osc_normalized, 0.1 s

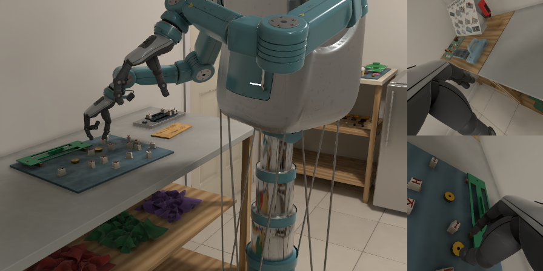R 400 -467 916, 0 -1 -100, 98 -19 0, 16, tips 15 25 124, 15 69 125, 6 43 74. L 470 56 1169, 0 0 -100, -100 0 0, 96, tips 15 12 123, 21 -106 124, 4 -106 125. Base. Camera 915 1009 1406, -51 -80 -31, -84 54 0

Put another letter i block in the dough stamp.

[0.049, 0.031, -0.028, 0.008, 0.008, 0.027, 0.68, 0.000, 0.000, 0.000, 0.000, 0.000, 0.000, 0.000, 0.000, 0.000, 0.000, 0.000, 0.000, 0.000, 0.000, 0.000, -1.00, 0.000, 0.000, 0.000, 0.000, 0.000, 0.000, 0.000, 0.000, 0.000, 0.000, 0.000, 0.000]
